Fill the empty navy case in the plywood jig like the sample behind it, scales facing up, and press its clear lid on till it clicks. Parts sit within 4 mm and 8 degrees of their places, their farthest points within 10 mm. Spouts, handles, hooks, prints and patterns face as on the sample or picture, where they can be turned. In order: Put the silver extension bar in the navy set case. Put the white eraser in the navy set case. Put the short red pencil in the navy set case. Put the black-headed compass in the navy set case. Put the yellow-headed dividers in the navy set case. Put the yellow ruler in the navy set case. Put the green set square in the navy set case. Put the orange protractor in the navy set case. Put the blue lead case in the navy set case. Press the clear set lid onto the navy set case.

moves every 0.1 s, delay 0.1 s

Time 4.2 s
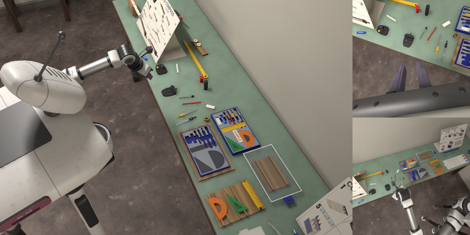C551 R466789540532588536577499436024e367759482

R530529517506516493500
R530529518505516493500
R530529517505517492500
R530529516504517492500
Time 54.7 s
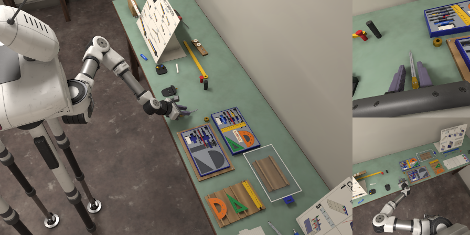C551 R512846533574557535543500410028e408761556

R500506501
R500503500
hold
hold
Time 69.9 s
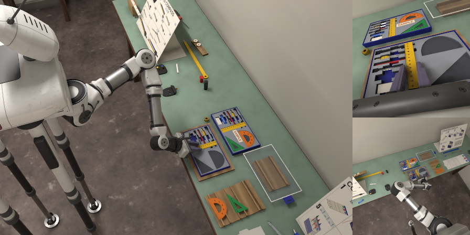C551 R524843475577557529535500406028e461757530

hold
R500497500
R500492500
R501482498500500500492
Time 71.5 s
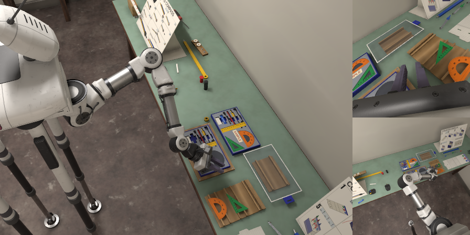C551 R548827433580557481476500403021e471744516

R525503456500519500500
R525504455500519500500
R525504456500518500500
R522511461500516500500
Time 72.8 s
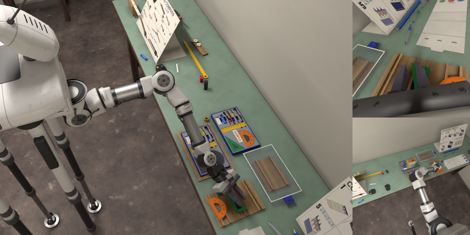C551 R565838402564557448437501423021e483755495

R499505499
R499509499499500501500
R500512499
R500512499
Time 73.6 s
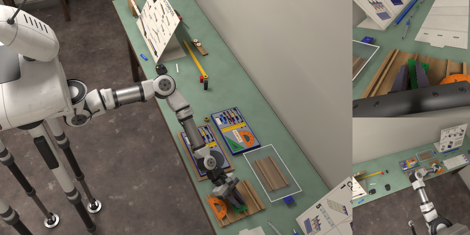C551 R565844401563557448437499423021e484761495

R500500500500500500489
hold
hold
hold
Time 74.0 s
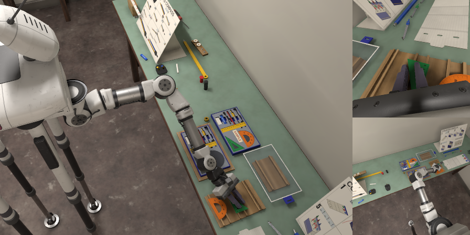C551 R565844401563557448437499423013e484761495

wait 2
R500495500
R500488500
R500476501
R497467504
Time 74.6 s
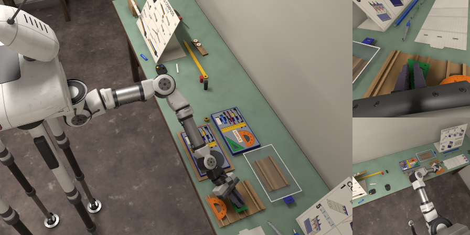C551 R565842401563557448437499423012e484759495

R490466516
R480473528
R474483538
R471492541500500499500
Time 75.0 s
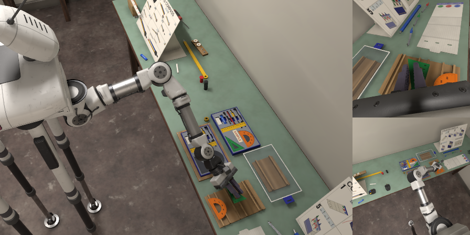C551 R560829408563557448437500422012e479746501

R470497543
R470499543
R470501543499501500500
R470503542
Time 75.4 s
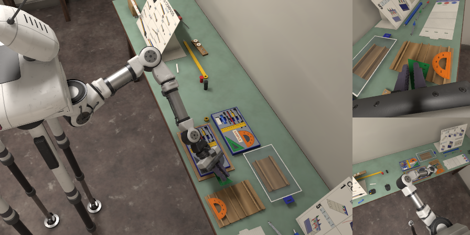C551 R548827426564557448437500422012e468744520

R470506542
R472511539
R479521529
R488528517
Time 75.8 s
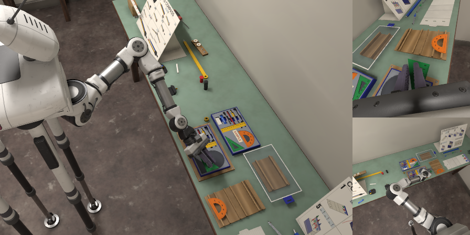C551 R535829444564556447436500423012e452746536

R495526507500501500500
R499518502
R500508500
hold
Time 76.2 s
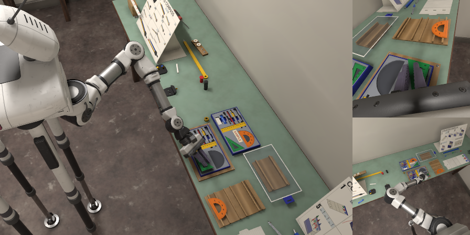C551 R532839449563556447436500423012e449756540

hold
R500504500
R501509500501499500500
R501510500
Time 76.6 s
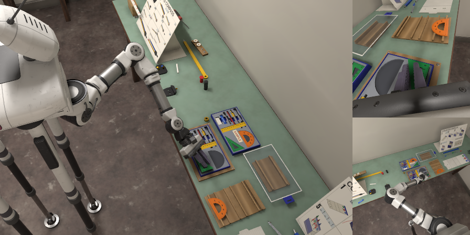C551 R532841449563557447436500423012e449757540

R500508500
R500505501
hold
R500500500
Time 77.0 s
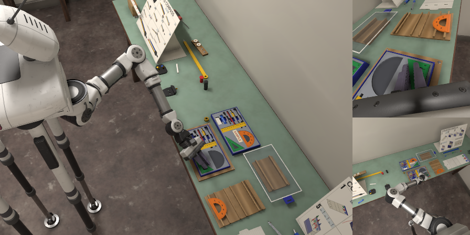C551 R532844449564557448437501423012e449760540

hold
R500500500500500500505
R500500500
hold
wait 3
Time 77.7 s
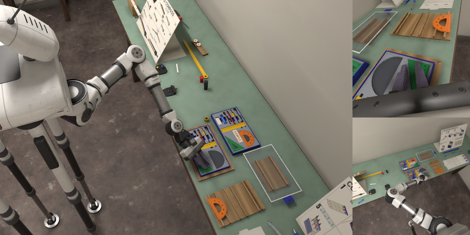C551 R532844449564557448437501423017e449760540

R500499500
R500494500
R500487500500500500507
R500476499
R501466495500502500500
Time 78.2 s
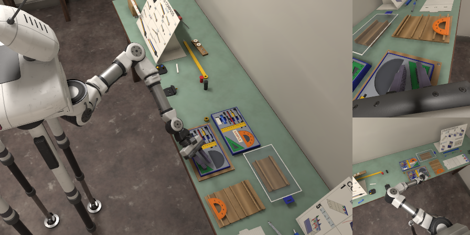C551 R532840449564557448437501423024e449757540

R502468478500506500500
R504476461500510500500
R506486449500513501500
R506493446500514501500
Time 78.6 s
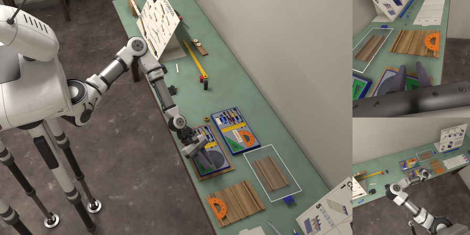C551 R533828437558557442429501430024e454744534

R505498445500514500500
R505501445499514500500
R505504445500514500500
R505507447500513500500
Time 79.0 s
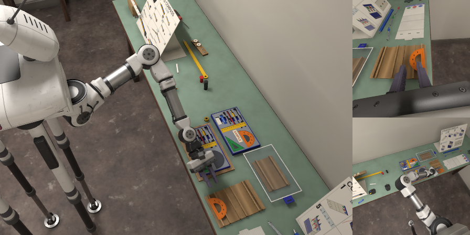C551 R535827413544557431416500446024e468742520

R503516459500510500500
R502524473500507500500
R501523487
R500517496
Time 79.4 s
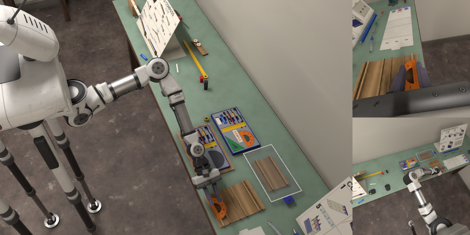C551 R537835398534557426409500458024e478749507

R500509500
hold
hold
hold
R499503500500501500500
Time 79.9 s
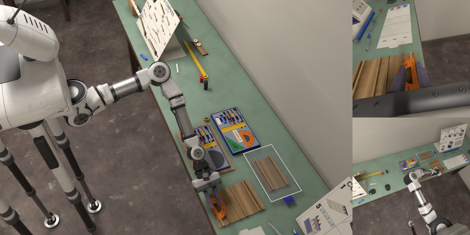C551 R537838397534557426409500458024e479753506

R499507500
R500511500
R500512499
R500511500
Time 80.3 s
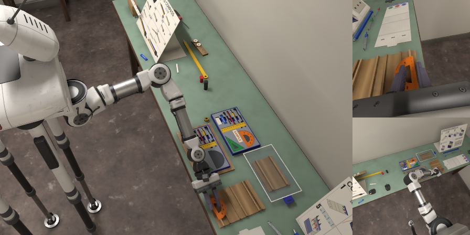C551 R537841397534557425409500459024e479756506

R499508500
R500504500
R500501500
hold
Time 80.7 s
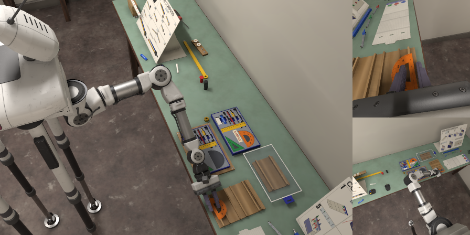C551 R536844397534557425409500459024e479759506

R500500500500500500485
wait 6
R500500500500500500497
hold
hold
R500494500
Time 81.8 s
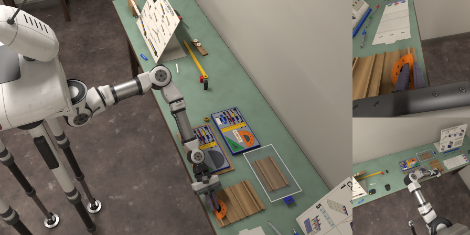C551 R536844397534557425409500459011e479759506

R500487501
R500474502
R500465506
R501467521500501500500
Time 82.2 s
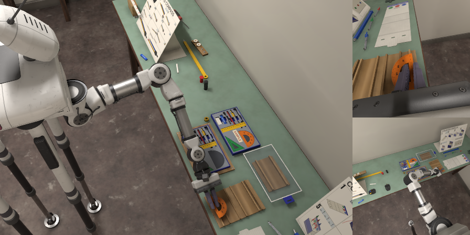C551 R536838397534557425409500459011e478754506

R502475538
R503485549500502500500e478487531
R503493552e477493531
R503497554500502500500e477499530
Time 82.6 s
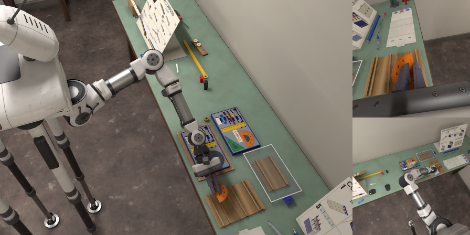C551 R537827411533558425408500460011e471743515

R503499554499503500500e477501528
R504501554e478504526
R503503554500502500500e479504523
R503506554e481506520
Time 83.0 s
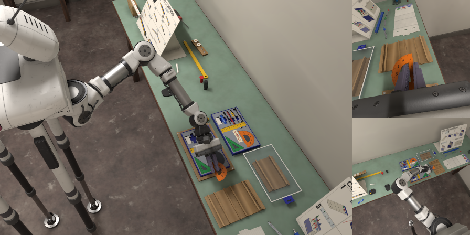C551 R538827435531557424407500463011e461744527

R503511550500502499500e484510517
R502521537e491518512
R501529522e497524507
R501527509
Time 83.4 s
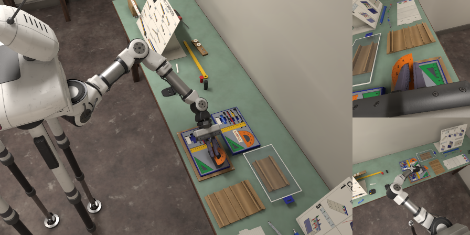C551 R539832455529557423406501465011e455748535

R501518503501500500500
R500508500
hold
hold
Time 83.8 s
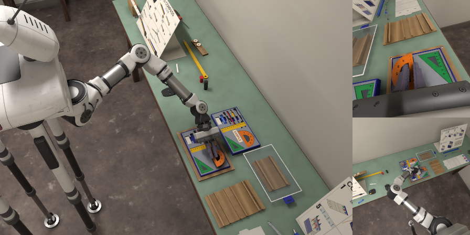C551 R540840458529557423406501465011e455755535

hold
R500504500
R500507500
R500509499
R500507499500501501500
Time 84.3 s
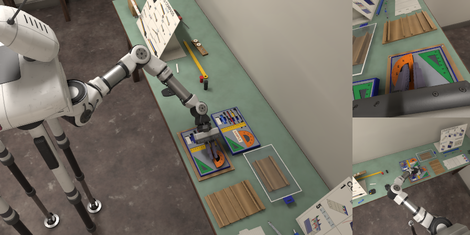C551 R540842458529558424406501465011e455756535

R500504500
R500502500500500500500
hold
hold
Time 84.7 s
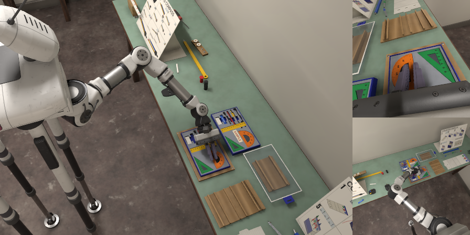C551 R540844457528558423406500466011e456758535

R500499500500500500505
hold
hold
hold
R500499500
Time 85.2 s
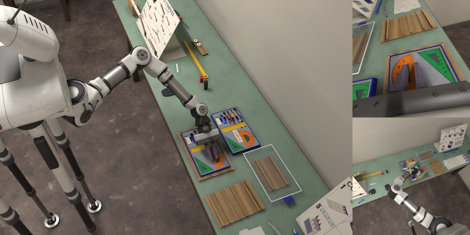C551 R540844457528558423406500466016e456757535

R500495500
R500488501500500500532
R498476503
R494466508500499500500
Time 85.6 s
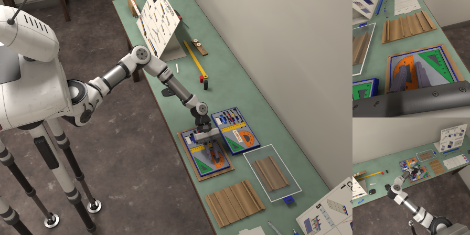C551 R540841458528558423406501466030e456756535

R486468520500497500500
R477476532500496500500e467475518
R471485540499495500500e460481521
R469491543499495501500
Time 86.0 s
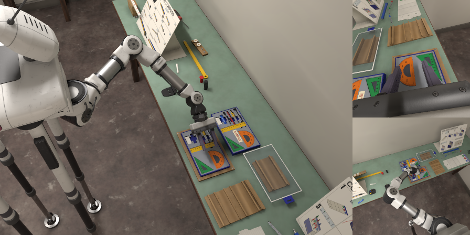C551 R534829466531558425407501462048e446745540

R468494543499495501500
R469495543500494500500
R469495543500494500500e455490513
R468494543500495500500e458490509
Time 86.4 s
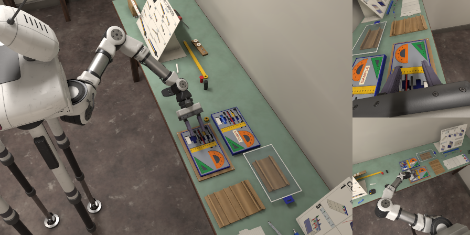C551 R520826484537558427411500454048e427740548

R468494543500495500500e457491507
R469494544500495500500e454497507
R469495543499495500500e453502506
R469495542499495500500
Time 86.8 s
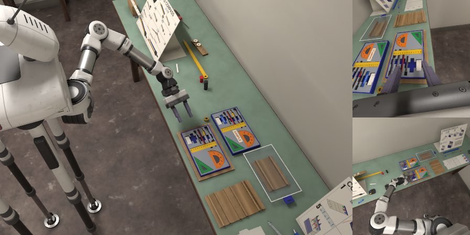C551 R507823503543558431415500447048e407737552

R472495539500495500500
R476495534500496500500e465503499
R483497524500497500500e474507500
R490499514500498500500
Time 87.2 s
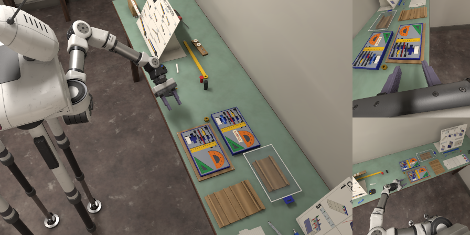C551 R495821520548557434419500441048e390737552

R496499506
hold
hold
hold
hold
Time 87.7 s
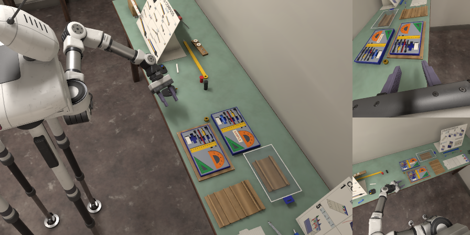C551 R492820523550557435420500440048e386738552

B500503500
B500507500
B500511500
B500514500
B500517500
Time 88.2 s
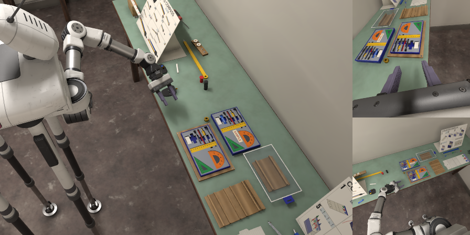C551 R491820526550557435420500440048e386738554

B500520500
B500523500
B500526500
B501529500
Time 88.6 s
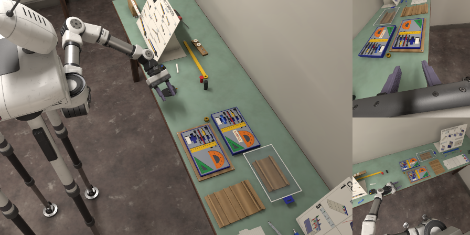C551 R488820534549557435420500440048e383738562

B501532500
B500535500
B500537500
R499500500 B500538500
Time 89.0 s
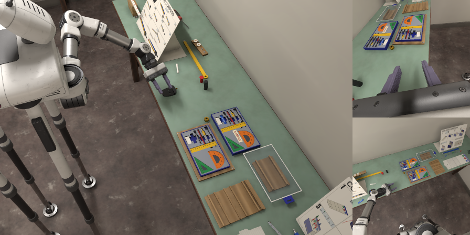C551 R484820546549557435420500440048e378738575

B500540500
B500542500
B500543500
B501544500
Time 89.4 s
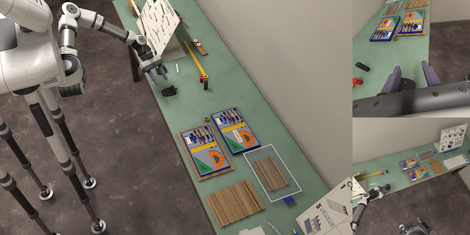C551 R478820562549557435420500440048e372738591

B501545500
B500546500
B500546500
B500546500
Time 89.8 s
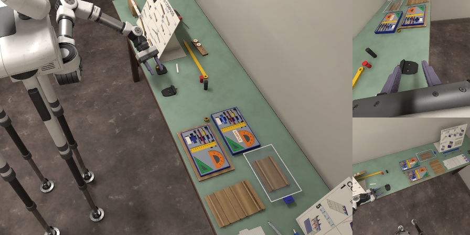C551 R471820581549557435420500440048e366738609

B500545500
B500544500
B501544500
B501543500
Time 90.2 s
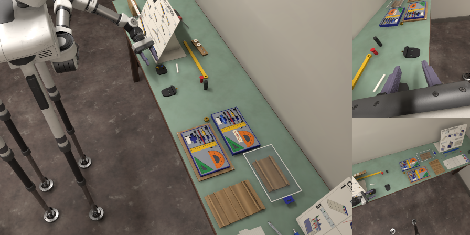C551 R465820599550557435420500440048e359738627

B500541500
B500539501
B500538500
B500536500
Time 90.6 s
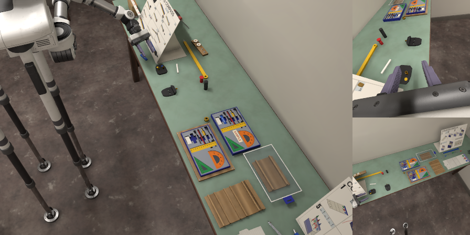C551 R459820616550557435420500440048e353738644

B500533500
B500530500
B500528500
B500525500
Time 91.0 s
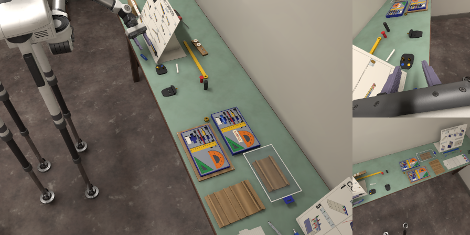C551 R454820629550557435420500440048e348738658

B501522500
B501519500
B500516500
B500512500
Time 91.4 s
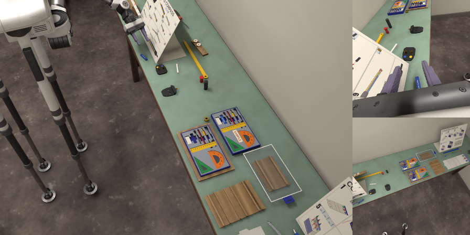C551 R451820639550557435420500440048e345738667

B500508500
B500505500
hold
hold
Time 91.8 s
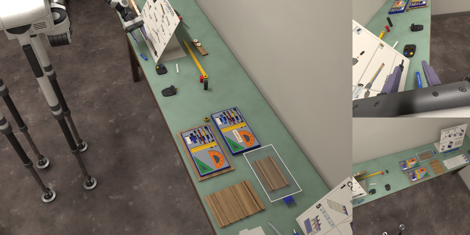C551 R449820642550557435420500440048e344738671

hold
R500499497
R500501495
R500516494
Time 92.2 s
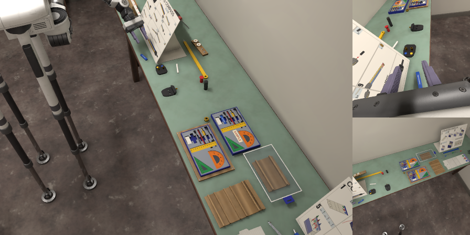C551 R449820642550557435420500440048e344738671

R500533494
R500542495
R500541497e508528506
R499531498e507520504
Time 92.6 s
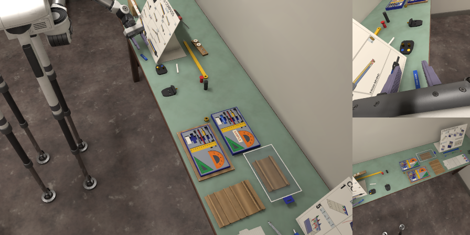C551 R449832640550557434420500440048e346746673

R499519499e505512502
R500509500
hold
hold
